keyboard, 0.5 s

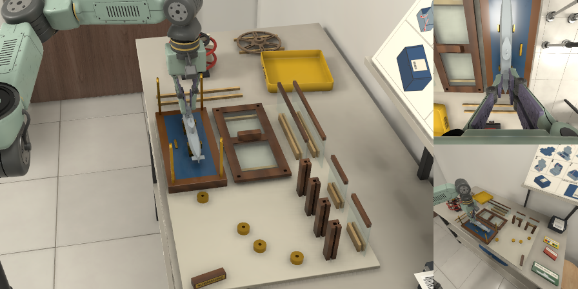R -68 778 1129, 0 100 0, -98 0 -19, 11. Base. Camera 891, 0 62 78, 100 0 0

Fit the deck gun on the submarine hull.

> f11 s1 x11
